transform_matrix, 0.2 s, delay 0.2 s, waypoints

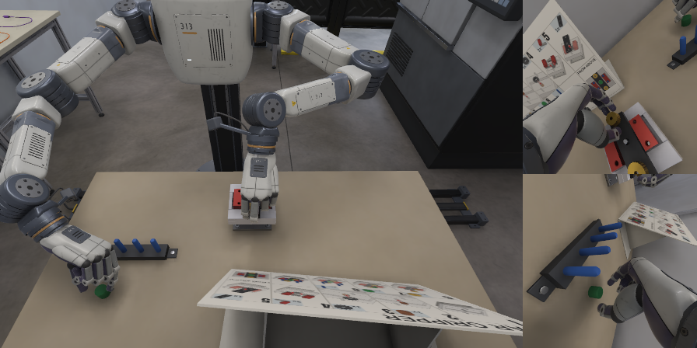R 776 -177 41, 57 0 -82, 0 100 0, 24, tips 15 20 125, 15 73 126, 6 44 74, -10 40 66, -21 39 60. L 623 144 96, 0 -1 -100, -100 9 0, 30, tips 15 -24 124, 24 -69 126, 6 -69 125, -10 -40 64, -22 -39 59. Camera 980 152 607, -67 2 -74, 2 100 1
right matrix: -0.823 -0.004 0.569 0.776 -0.003 1.000 0.003 -0.177 -0.569 0.001 -0.823 0.041; gripper: 0.024; thumb: 0.015 0.020 0.125; index: 0.015 0.073 0.126; middle: 0.006 0.044 0.074; ring: -0.010 0.040 0.066; little: -0.021 0.039 0.060
left matrix: -0.091 -0.996 -0.003 0.623 -0.996 0.091 -0.007 0.144 0.007 0.002 -1.000 0.096; gripper: 0.030; thumb: 0.015 -0.024 0.124; index: 0.024 -0.069 0.126; middle: 0.006 -0.069 0.125; ring: -0.010 -0.040 0.064; little: -0.022 -0.039 0.059

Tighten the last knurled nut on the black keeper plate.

right matrix: -0.823 -0.004 0.569 0.776 -0.003 1.000 0.004 -0.177 -0.569 0.002 -0.823 0.041; gripper: 0.023; middle: 0.006 0.044 0.075
left matrix: 0.731 -0.683 0.001 0.623 -0.683 -0.731 -0.005 0.143 0.004 0.003 -1.000 0.095; gripper: 0.025; thumb: 0.015 -0.028 0.124; index: 0.024 -0.064 0.126; middle: 0.006 -0.065 0.125; ring: -0.010 -0.040 0.066; little: -0.021 -0.040 0.059
